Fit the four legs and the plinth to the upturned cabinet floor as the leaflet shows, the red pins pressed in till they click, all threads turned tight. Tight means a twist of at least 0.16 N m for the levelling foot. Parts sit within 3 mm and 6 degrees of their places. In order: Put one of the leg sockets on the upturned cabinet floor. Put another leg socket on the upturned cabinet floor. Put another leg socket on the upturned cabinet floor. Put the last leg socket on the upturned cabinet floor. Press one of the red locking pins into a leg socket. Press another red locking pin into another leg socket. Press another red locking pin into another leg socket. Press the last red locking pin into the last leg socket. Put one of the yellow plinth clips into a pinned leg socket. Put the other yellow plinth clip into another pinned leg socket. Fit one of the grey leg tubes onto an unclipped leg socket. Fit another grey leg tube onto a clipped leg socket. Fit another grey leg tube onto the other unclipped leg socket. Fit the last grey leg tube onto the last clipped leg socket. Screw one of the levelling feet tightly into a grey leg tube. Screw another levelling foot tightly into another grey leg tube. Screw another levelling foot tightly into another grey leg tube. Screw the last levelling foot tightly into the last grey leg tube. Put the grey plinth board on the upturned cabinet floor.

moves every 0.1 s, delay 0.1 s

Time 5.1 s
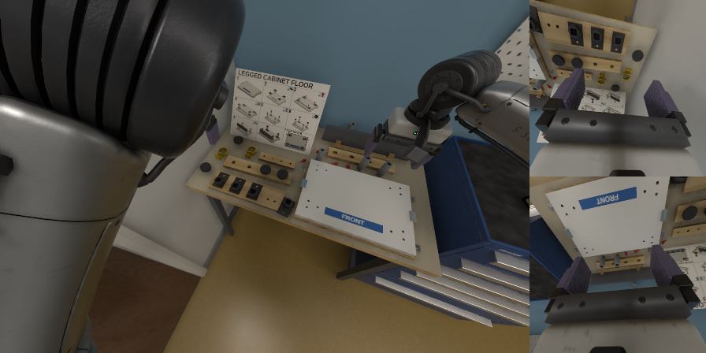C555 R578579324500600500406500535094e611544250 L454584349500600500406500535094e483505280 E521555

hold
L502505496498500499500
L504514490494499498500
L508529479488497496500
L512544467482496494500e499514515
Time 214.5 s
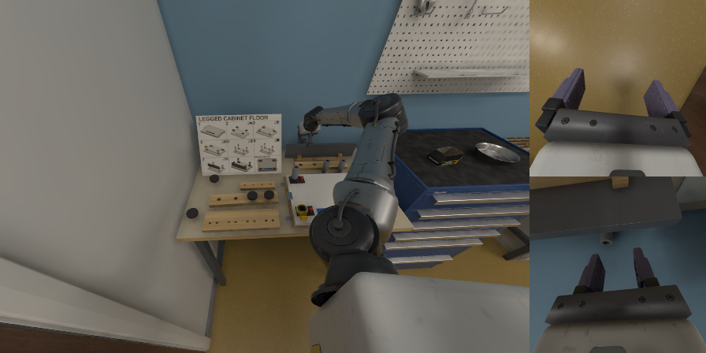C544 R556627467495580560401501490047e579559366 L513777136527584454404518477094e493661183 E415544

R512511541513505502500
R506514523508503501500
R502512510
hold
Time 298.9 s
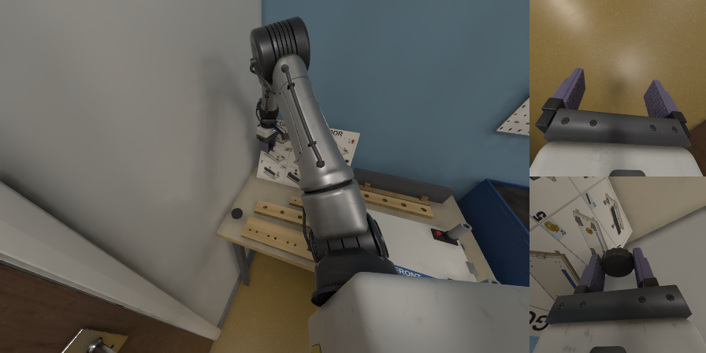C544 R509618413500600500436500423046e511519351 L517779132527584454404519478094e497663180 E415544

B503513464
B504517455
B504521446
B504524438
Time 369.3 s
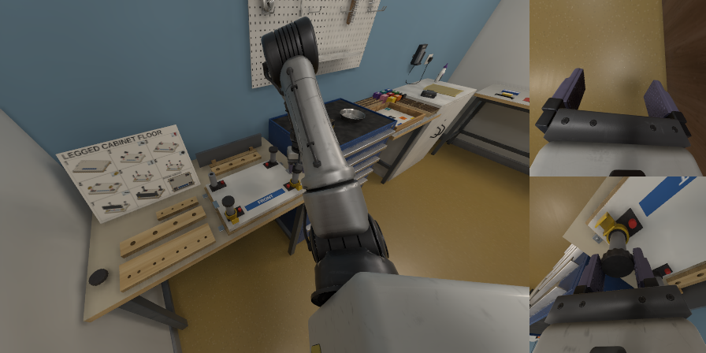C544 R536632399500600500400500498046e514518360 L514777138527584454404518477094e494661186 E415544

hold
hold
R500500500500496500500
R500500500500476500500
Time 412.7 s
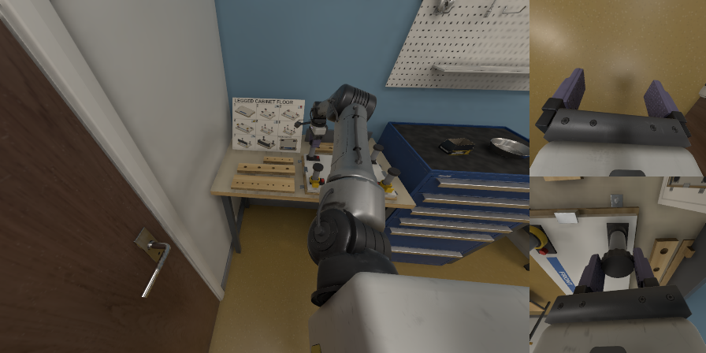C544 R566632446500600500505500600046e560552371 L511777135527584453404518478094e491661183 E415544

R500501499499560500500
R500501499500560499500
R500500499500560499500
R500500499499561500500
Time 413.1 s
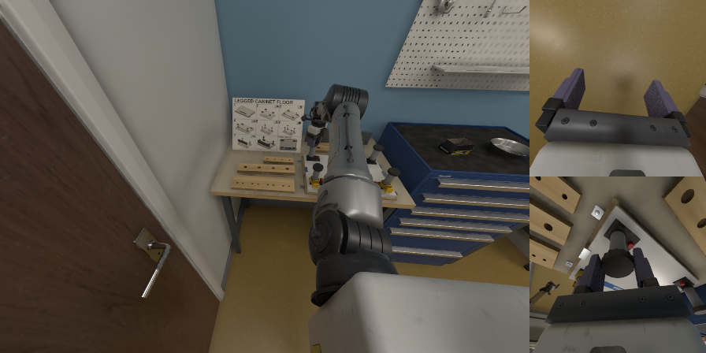C544 R566632445500600500586500550046e555551372 L511777135527584453404518478094e491661183 E415544

R500500500499561500500
R500501500499560500500
R499501499500560500500
R499500499500560500500
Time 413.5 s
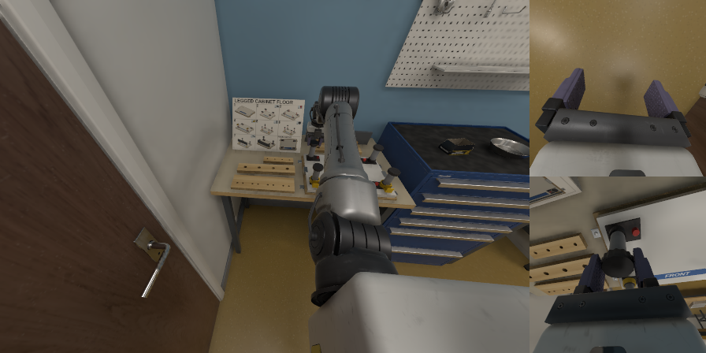C544 R566632446500600500597500475046e551551373 L511777135527584453404518478094e491661183 E415544

R499500500499560500500
R500501500499560500500
R500500500500560500500
R499500500500560500500
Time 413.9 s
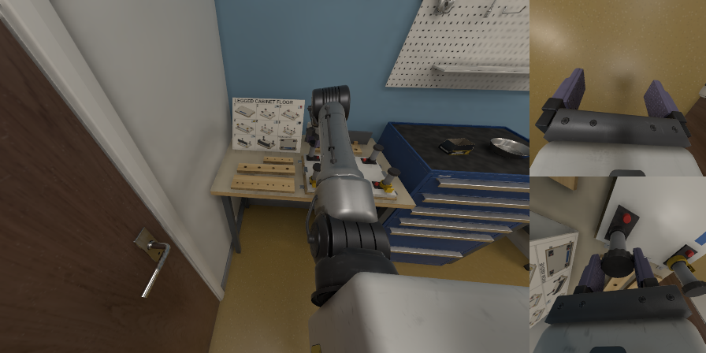C544 R566632446500600500542500409046e547552374 L511777135527584453404518478094e491661183 E415544

R499500500500560500500
R500500500500561500500
R500500500500561500500
R499500500500560500500
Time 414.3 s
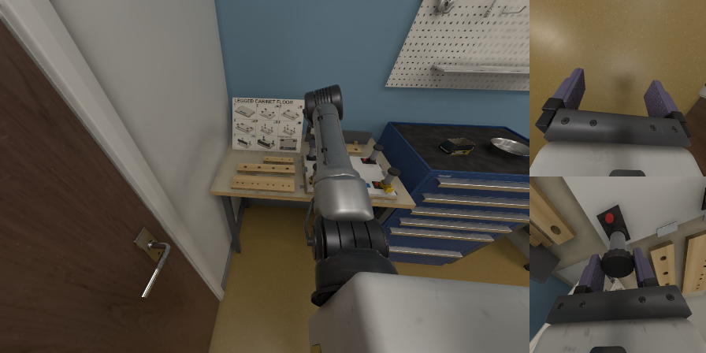C544 R566632446500600500446500416046e542553375 L511777135527584453404518478094e491661183 E415544

R499501500500560500500
R500501500500560500500
R500500500500559500500
R500500500500541500500
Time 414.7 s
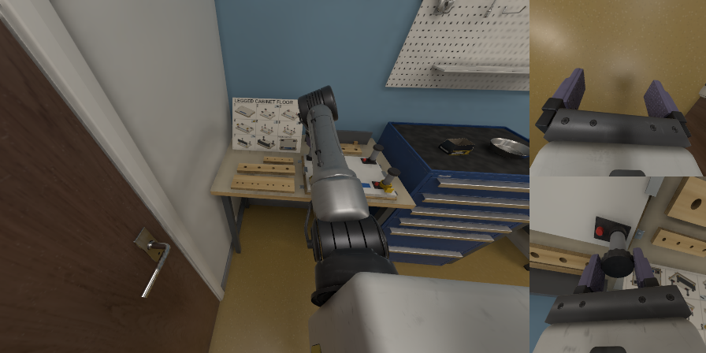C544 R566632445500600500403500477046e539554375 L511777135527584453404518478094e491661183 E415544

R500500500500517500500
hold
hold
R500500500500500500510
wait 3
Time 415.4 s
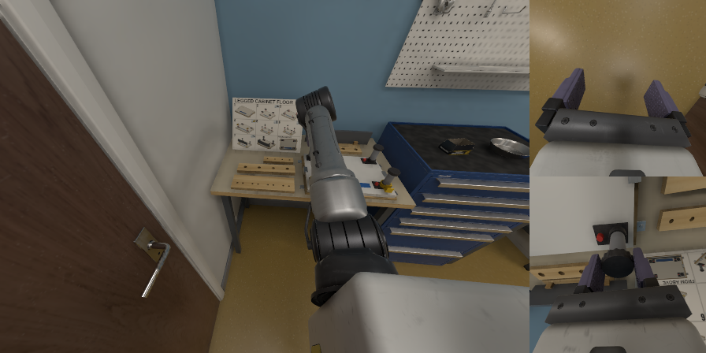C544 R566632446500600500400500502046e538555375 L511777135527584453404518478094e491661183 E415544

hold
hold
R500500500500491500500
R500500500500468500500
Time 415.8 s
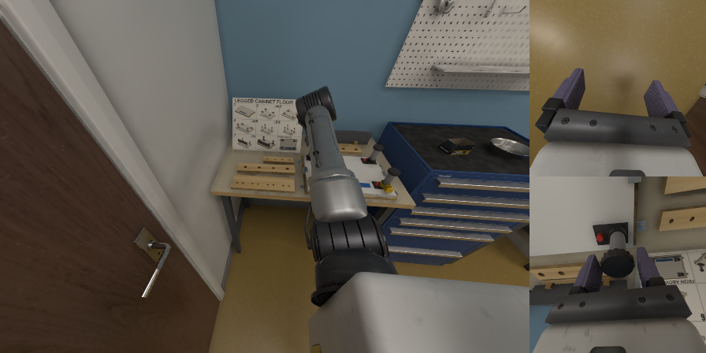C544 R566632446500600500400500501056e538555375 L511777135527584453404518478094e491661183 E415544

R500500500500448501500
R500500500500441501500
R500500500500440500500
R500500500501440500500
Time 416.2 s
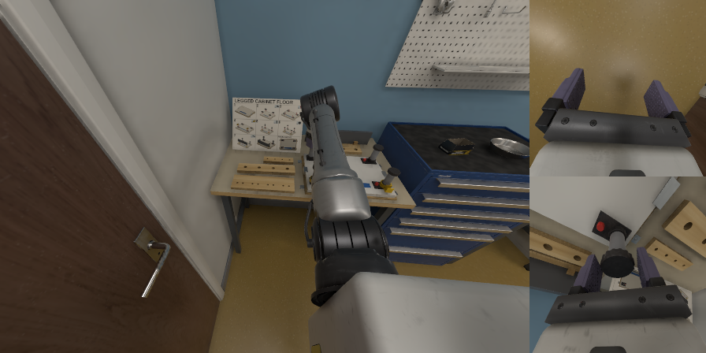C544 R566632446499600500425499434056e541554375 L511777135527584453404519478094e491661183 E415544

R500500500501440500500
R500500499500440500500
R500500499500440500500
R500500500500440500500
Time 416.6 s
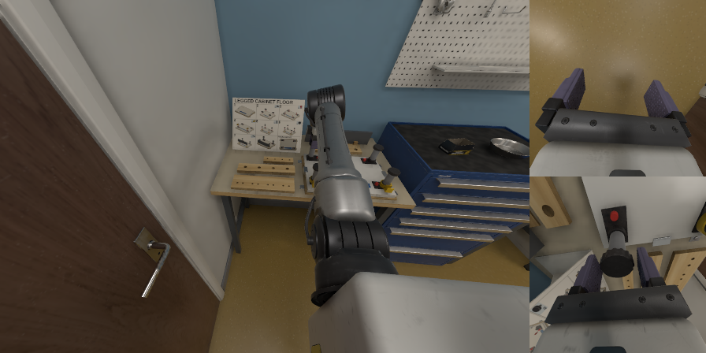C544 R566632445499600500515500401056e545552374 L511777135527584453404518478094e491661183 E415544

R500500501500440500500
R500500501500440500500
R500500500500439500500
R500500499501440500500
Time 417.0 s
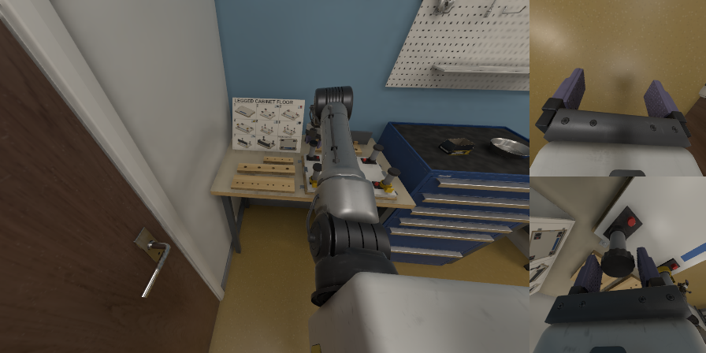C544 R566632446500600499580500440056e548552374 L511777135527584453404518478094e491661183 E415544

R500500500501440500500
R500500500500440500500
R500500500500440500500
R500500500500440500500
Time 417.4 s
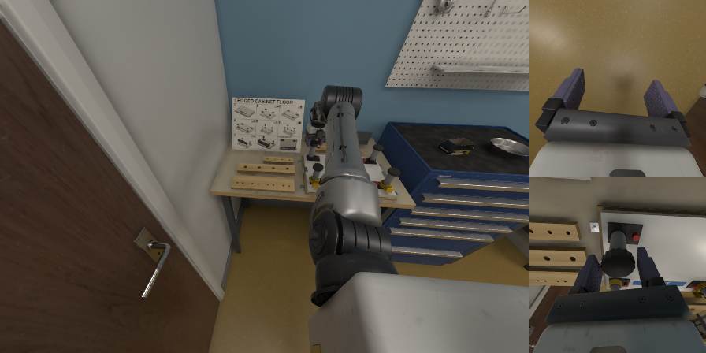C544 R566632445500600500594500534056e554551373 L511777135527584453404518478094e491661183 E415544

R500500500500440500500
R500500500500440500500
R500499500500440500500e507502500
R500500500500440500500
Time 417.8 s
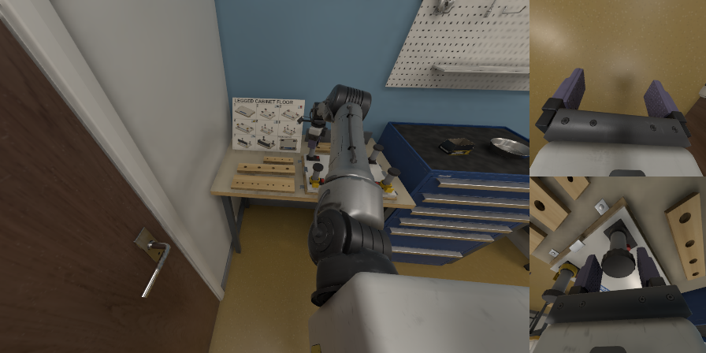C544 R566632445500600500543500590056e558552372 L511777135527584453404518478094e491661183 E415544

R500500500500440500500
R500500500500440500500
R500500500500440500500
R500500500500440500500
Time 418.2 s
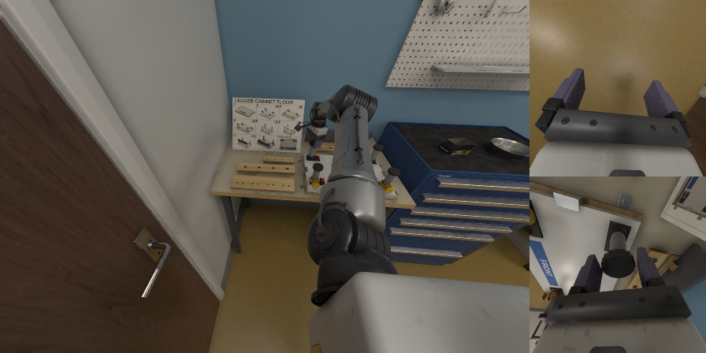C544 R566632445500600500458500591056e561553371 L511777135527584453404518478094e491661183 E415544

R500500500500449500500
R500500500500471500500
hold
hold
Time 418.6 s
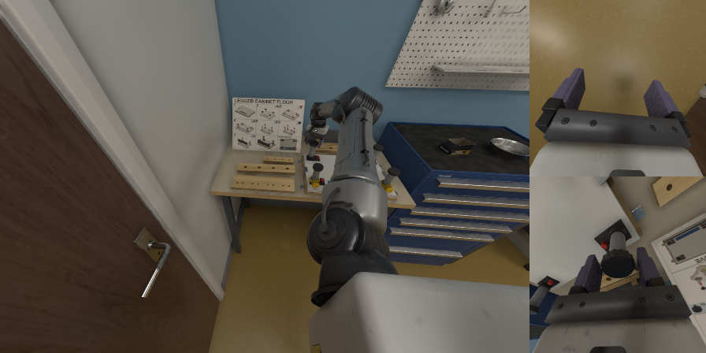C544 R566632445500600500414500552056e565554370 L511777135527584453404518478094e491661183 E415544

R500500500500500500485
hold
hold
hold
hold
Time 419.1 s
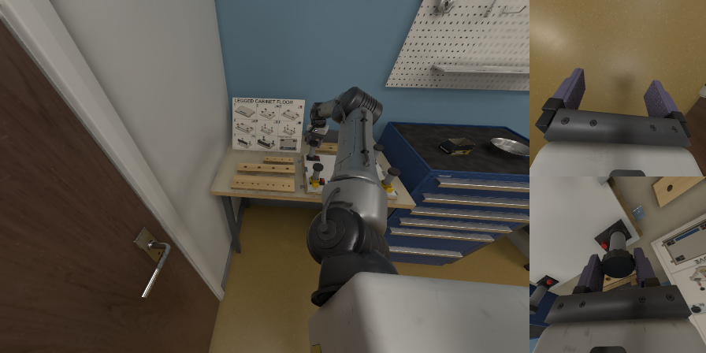C544 R566632445500600500414500551046e565554370 L511777135527584453404518478094e491661183 E415544

hold
R499500500500502500500
R499500500500520500494
R500500500500544500500
R500500500500557501500
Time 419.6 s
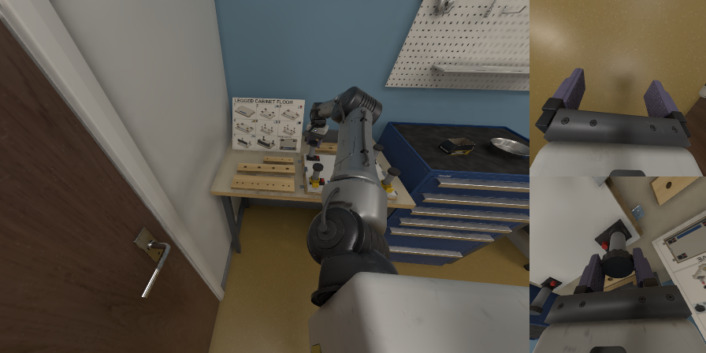C544 R566632445500600500421500561046e564554370 L511777135527584453404519478094e491661183 E415544

R500500500500560501500
R500500500500560500500
R500500500499560500500
R500500500499560500500
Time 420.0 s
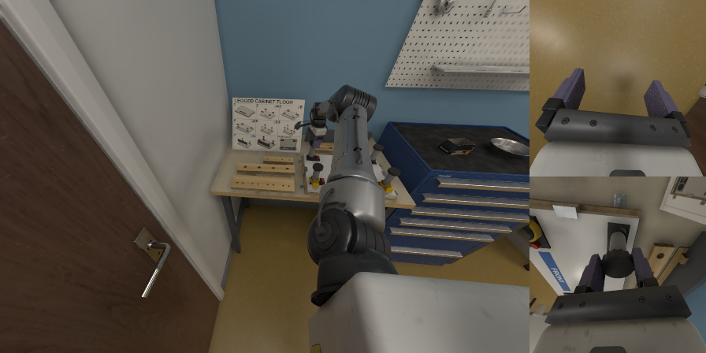C544 R566633445500600500494500600046e560552371 L511777135527584453404519478094e491661183 E415544

R500500500500560500500
R500501499500561500500
R500500499499560500500
R500500499499560500500
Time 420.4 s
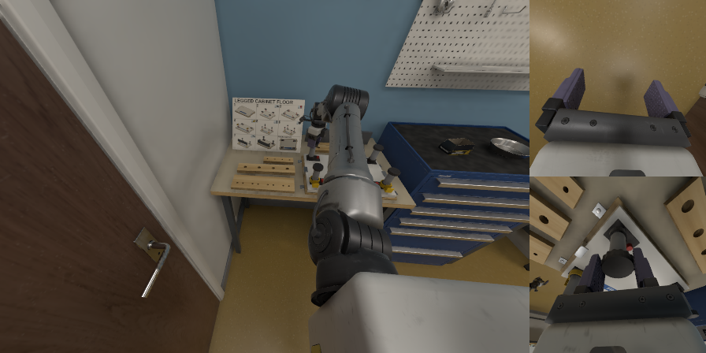C544 R566633445499600501574500568046e556551372 L511777135527584453404518478094e491661183 E415544

R500501500499561500500
R500501500499560500500
R500501499499560500500
R500500499499560499500
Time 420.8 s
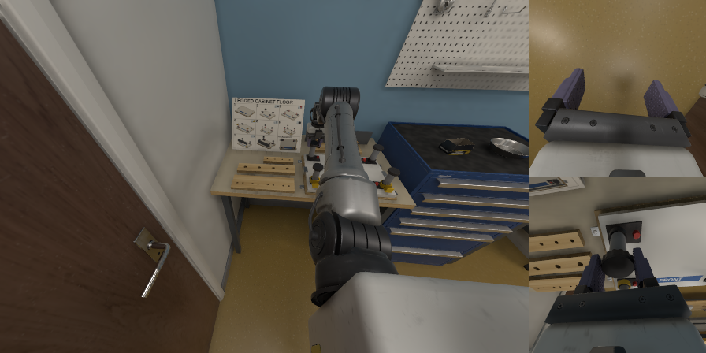C544 R566633446499600500599501486046e551552373 L511777135527584453404518478094e491661183 E415544

R499500499499560500500
R499500499499560500500
R500500499499560500500
R500500500499560500500
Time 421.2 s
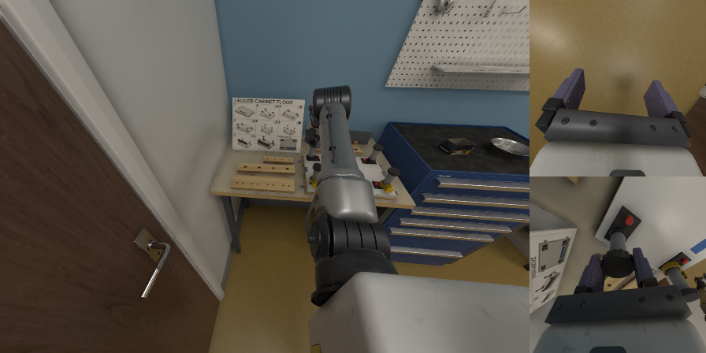C544 R566633445500600500552500415046e547552374 L511777135527584453404519478094e491661183 E415544

R499500500499561500500
R499500499500561500500
R500500499500560500500
R500501500499560500500
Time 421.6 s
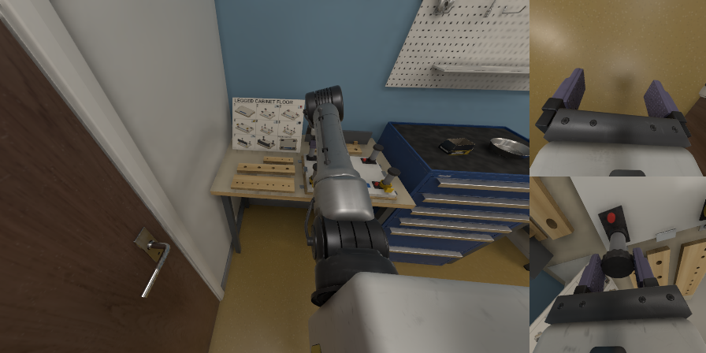C544 R566633445500600500466500406046e543553375 L511777135527584453404519478094e491661183 E415544

R500501500499560500500
R499500500500560500500
R499500500500559500500
R500500500500541500500
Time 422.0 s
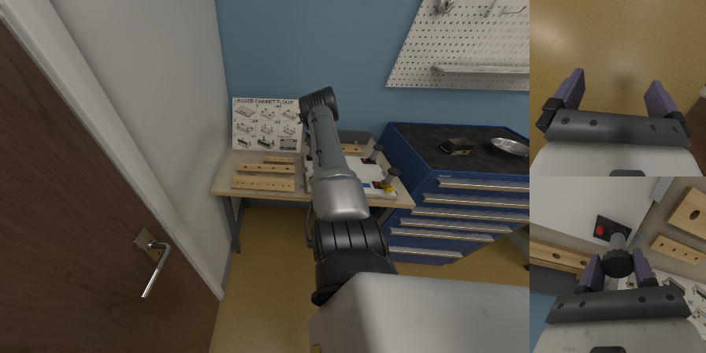C544 R566633445500600500403500476046e539555375 L511777135527584453404519478094e491661183 E415544

R500500500500517501500
hold
hold
R499500500500500500510
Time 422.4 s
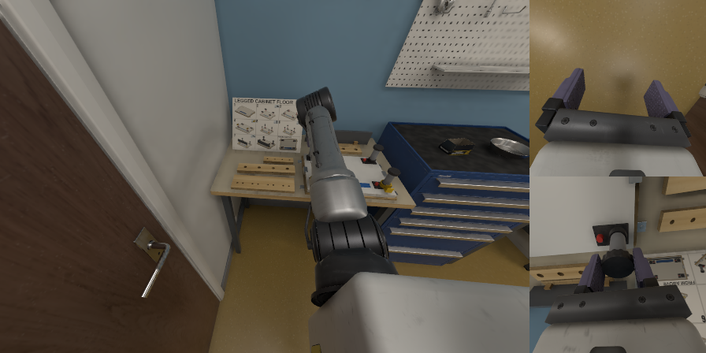C544 R566633445500600500400500502046e538555375 L511777135527584453404519478094e491661183 E415544

hold
hold
hold
hold
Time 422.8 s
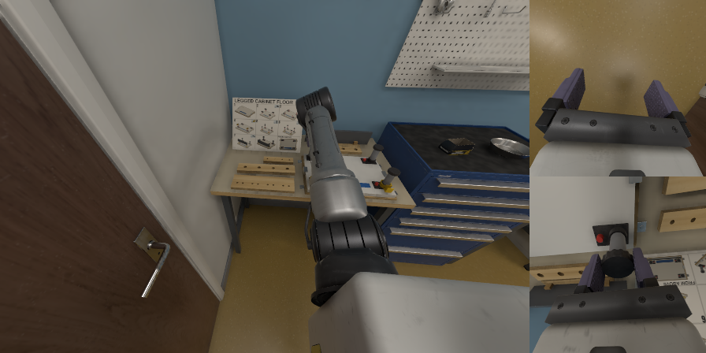C544 R566633445500600500400500502049e538555375 L511777135527584453404519478094e491661183 E415544

hold
R501500500500499500500
R501500500500480500500
R500500500500457500500
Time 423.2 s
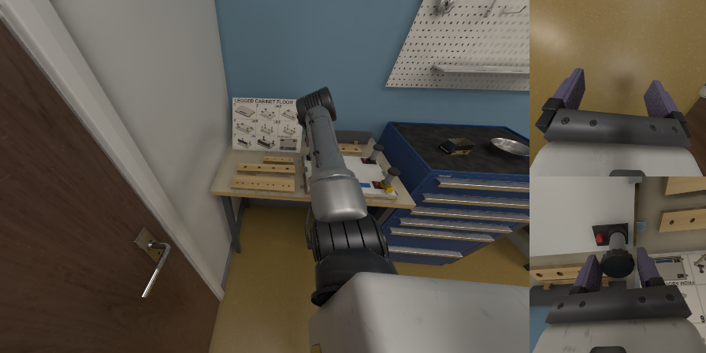C544 R566633445500600500400500498056e538555375 L511777135527584453404518478094e491661183 E415544

R500500500500443500500
R500500500500440500500
R500500500500440500500
R500500500500440500500
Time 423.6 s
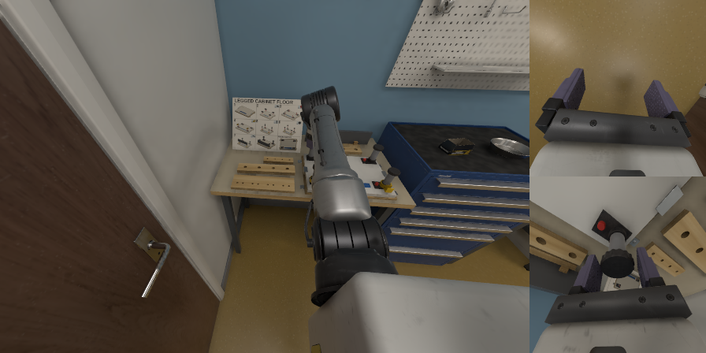C544 R566633445500600500433500426056e541554375 L511777135527584453404518478094e491661183 E415544

R500500500500440500500
R500500500500440500500
R500500500500440500500
R500500500500440500500
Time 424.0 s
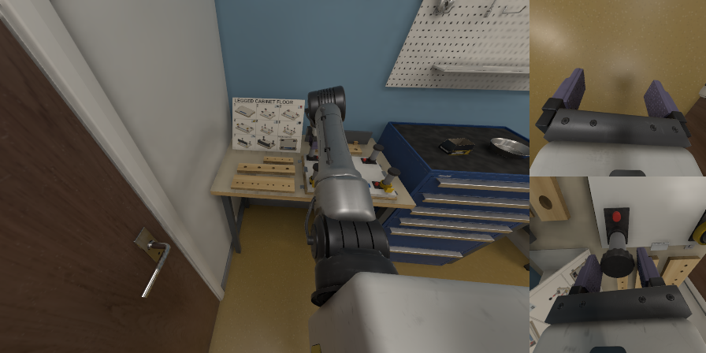C544 R566633445500600500525500403056e546553374 L511777135527584453404518478094e491661183 E415544

R500500500500440500500
R500500500500440500500
R500500499500440501500
R500500499500440501500
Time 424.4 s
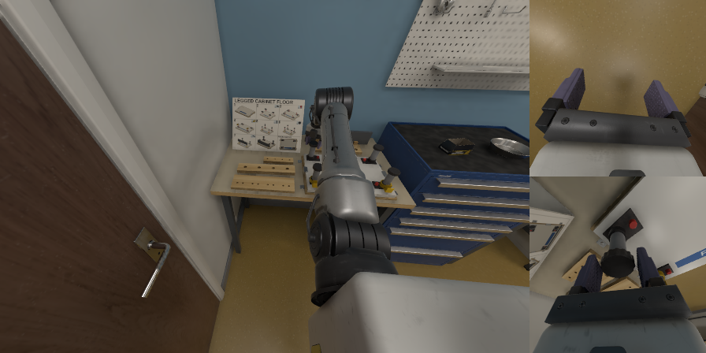C544 R566633445500600500586500449056e549552374 L511777135527584453404518478094e491661183 E415544

R500500500500440500500
R500500501500440500500
R500500500500440500500
R500500500500441500500
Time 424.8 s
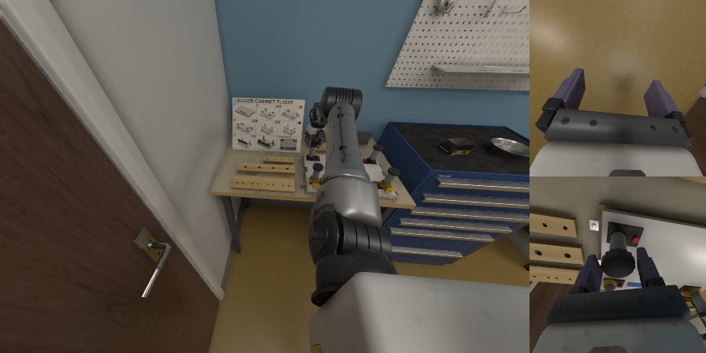C544 R566633445500600500594500534056e553552373 L511777135527584453404518478094e491661183 E415544

R500500500500441500500
R500500500500441501500
R500500500500460501500
R500500500500483500500
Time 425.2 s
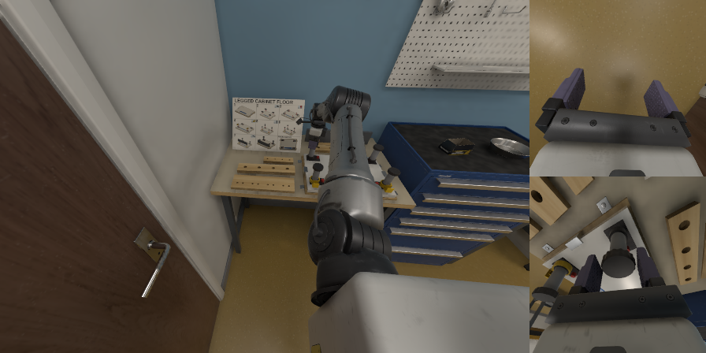C544 R566633445500600500537501593056e558553372 L511777135527584453404518478094e491661183 E415544

hold
hold
R500500500500501500486
hold
hold
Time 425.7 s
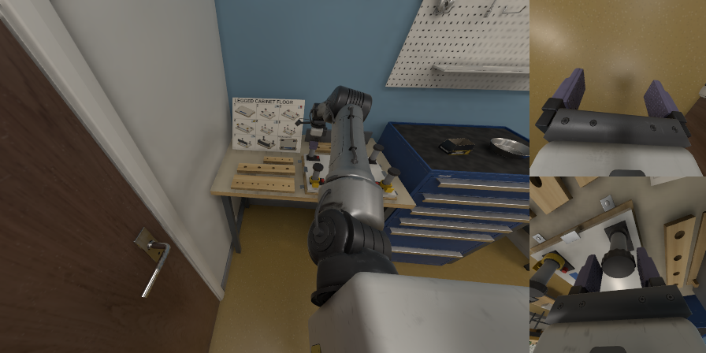C544 R566633445500600500531500595056e558553372 L511777135527584453404518478094e491661183 E415544

hold
hold
hold
R500500500500501500500
R500500500500518500493
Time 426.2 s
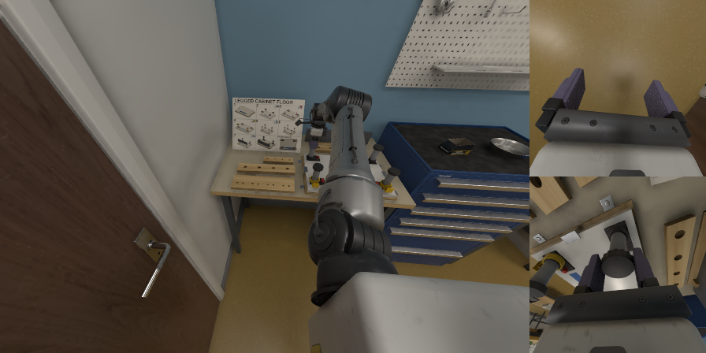C544 R566633445500600499531500595046e558553372 L511777135527584453404518478094e491661183 E415544

R500500500500540500504
R500500500500552500500
R500500500500555500500
R500500500500555500500
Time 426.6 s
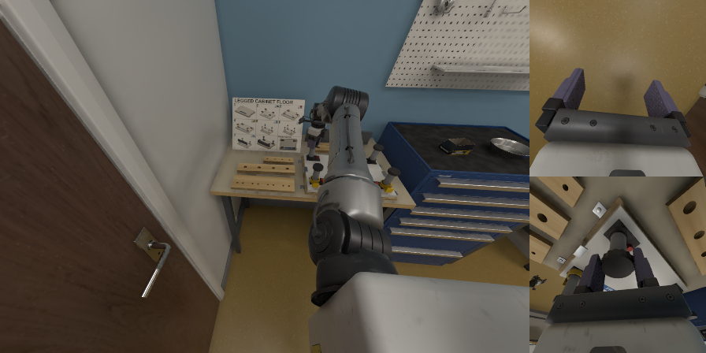C544 R566634445500600500571501570046e556552372 L511777135527584453404518478094e491661183 E415544

R500500500500555499500
R500500500500555499500
R500500500500555500500
R500500500499555500500
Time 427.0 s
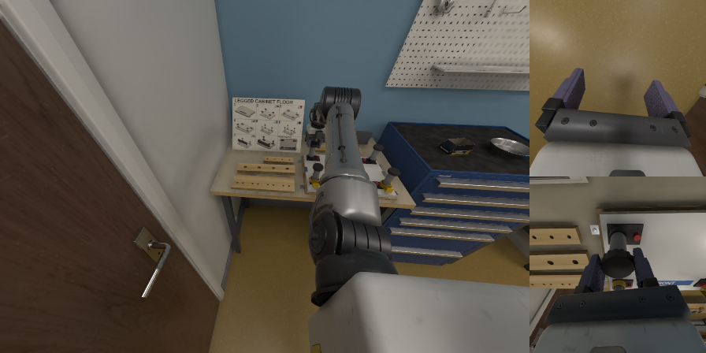C544 R566634445500600500600500496046e552552373 L511777135527584453404518478094e491661183 E415544

R500500499499556500500
R500500499499555500500
R500500499500555500500
R500500500499555500500
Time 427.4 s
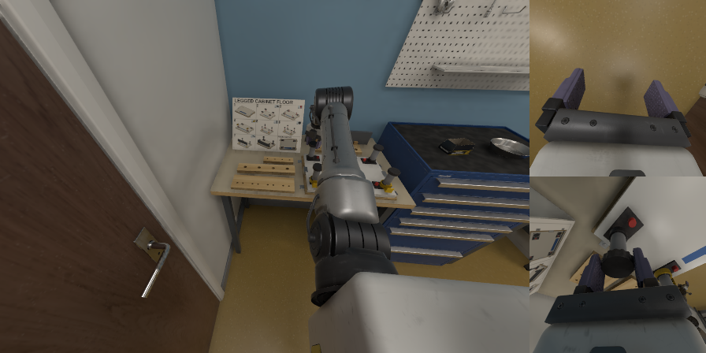C544 R566634445499600500558501419046e547552374 L511777135527584453404518478094e491661183 E415544

R500500500499556500500
R500500499499555500500
R500500499499555500500
R500500499499555500500
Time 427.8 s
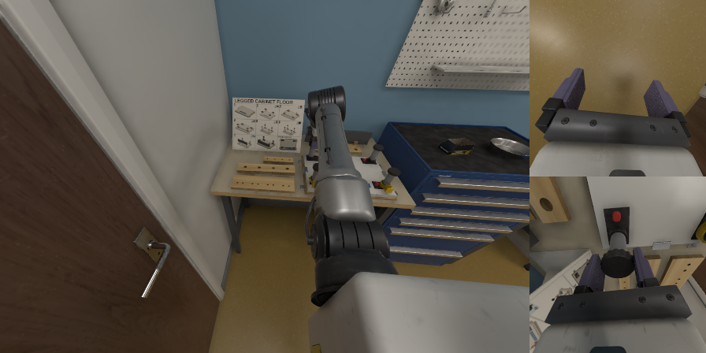C544 R566634446500600501481501402046e543553375 L511777135527584453404519478094e491661183 E415544

R500500499499556500500
R500500499499557500500
R500500499499556500500
R500501499500539500500
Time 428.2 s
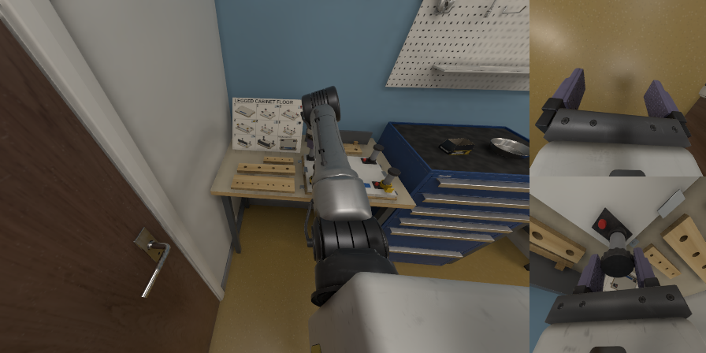C544 R566634446500600500422500437047e541554375 L511777135527584453404518478094e491661183 E415544

R500501499500518500500
hold
hold
R500501499500501500511
